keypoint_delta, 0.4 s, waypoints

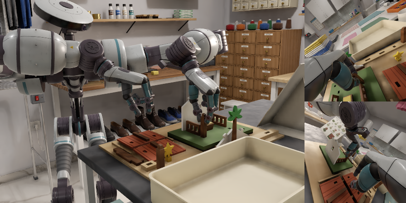R -41 265 949, 25 97 -7, 91 -26 -31, 6, tips 21 39 154, 23 77 155, 9 54 93. L 167 299 953, 2 100 -3, -69 3 72, 2, tips 21 -42 153, 24 -73 155, 9 -56 78. Camera 396, -1 24 97, 100 3 0

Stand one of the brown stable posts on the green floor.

R500500500496501501504499498t500500500i500501499m500500499 L499501500499501503505500497t500501500i500499500m500500500
